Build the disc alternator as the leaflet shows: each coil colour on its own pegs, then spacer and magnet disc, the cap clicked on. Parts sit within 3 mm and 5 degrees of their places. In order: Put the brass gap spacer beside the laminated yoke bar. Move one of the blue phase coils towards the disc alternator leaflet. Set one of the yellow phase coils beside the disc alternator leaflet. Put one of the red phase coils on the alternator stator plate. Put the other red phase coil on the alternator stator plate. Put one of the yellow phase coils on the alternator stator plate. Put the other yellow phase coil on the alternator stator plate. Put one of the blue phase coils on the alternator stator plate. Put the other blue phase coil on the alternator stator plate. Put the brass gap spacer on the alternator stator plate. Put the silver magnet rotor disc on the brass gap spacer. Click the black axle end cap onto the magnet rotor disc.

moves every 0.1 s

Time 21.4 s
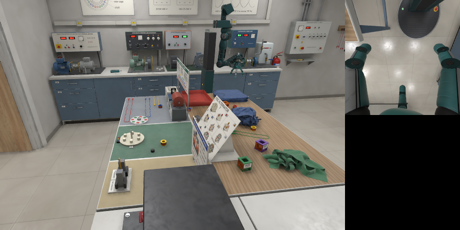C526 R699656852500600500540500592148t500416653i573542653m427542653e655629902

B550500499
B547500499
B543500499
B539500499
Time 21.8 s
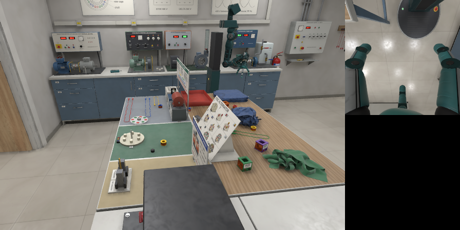C526 R718656854500600500540500592148t500416653i573542653m427542653e675629904

B536500499
B533500499
B529500500
B525500500
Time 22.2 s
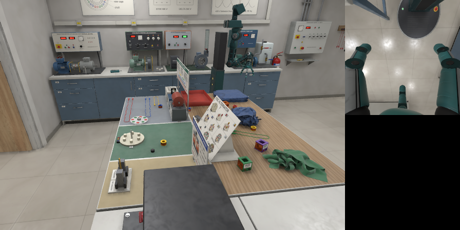C526 R731656855500600500540500592148t500416653i573542653m427542653e689629905

B521500500
B518500500
B514500500
B509500500
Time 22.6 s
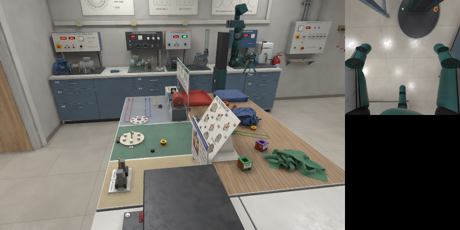C526 R737656856500600500540500591148t500416653i573542653m427542653e697629906

B505500501
hold
hold
hold
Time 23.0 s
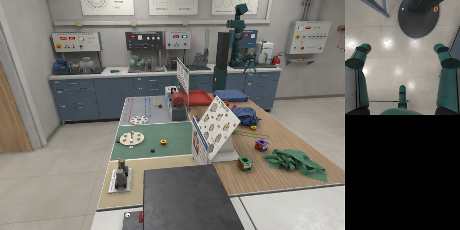C526 R738656856500600500540500591148t500416653i573542653m427542653e698629906

hold
hold
hold
B502500498
